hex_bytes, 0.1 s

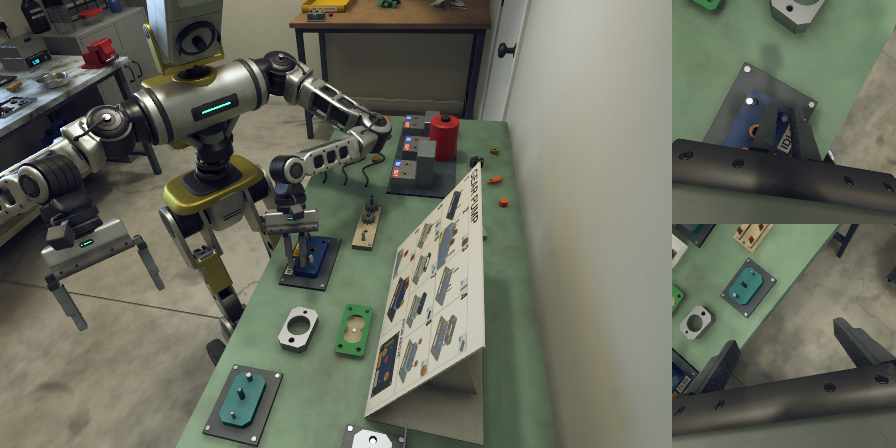R -371 494 419, 29 88 -37, -79 0 -61, 110. L -129 664 660, 2 90 -44, -100 0 -5, 17. Base. Camera 1558, -4 65 76, 100 6 0

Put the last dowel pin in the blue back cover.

80080080080080080000084A7F775B800800800DCC800800800
